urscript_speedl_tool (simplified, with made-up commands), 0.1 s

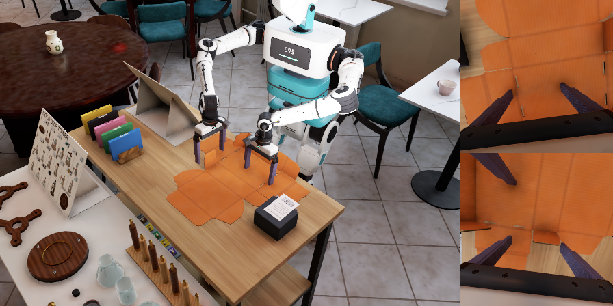R -81 1103 1308, -3 100 -4, -72 -4 -69, 128. L 127 1128 1210, -6 100 -6, -68 0 73, 128. Base. Camera 1943, 0 64 77, 100 -1 0

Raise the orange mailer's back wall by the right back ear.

right: speedl(in_tool([0.031, -0.045, -0.011, 0.00, 0.00, 0.00]), a=5)
right: rq_move(0)
left: speedl(in_tool([0.000, 0.000, 0.000, 0.00, 0.00, 0.00]), a=5)
left: rq_move(0)
set_base([0.000, 0.000, 0.00])
